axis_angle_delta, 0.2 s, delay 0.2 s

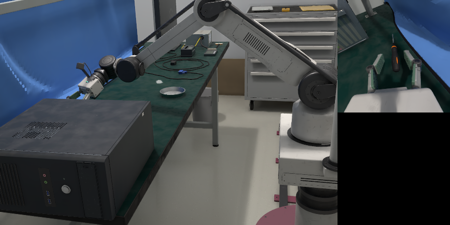R 929 88 47, 39 80 -45, 90 -44 0, 55. Camera 163 1339 563, 26 -89 -37, -96 -26 -6

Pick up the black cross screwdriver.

position: 0.4 0.6 -2.4; rotation: 0.00 0.02 1.00 0.5; gripper: 5.5
